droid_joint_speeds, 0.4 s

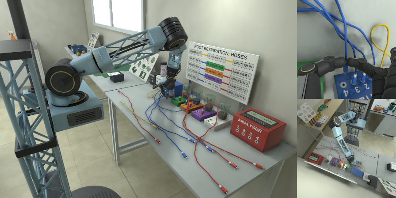R joints 19 68 51 91 -46 38 -51, 774 262 41, 1 34 -94, -7 94 34, 0, tips 0 -14 158, 30 113 166, 0 10 160, -30 113 166. Torso joints 608. Base. Camera -23 -839 659, 46 78 -43, 86 -51 0

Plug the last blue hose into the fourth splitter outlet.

[0.00, 0.02, 0.02, -0.06, 0.02, 0.05, -0.04, 1.00, 0.000, 0.000, 0.000, 0.000, -0.002, 0.001, 0.000, 0.000, 0.000, 0.000, -0.002, 0.001, 0.000, 0.000, 0.000, 0.000]
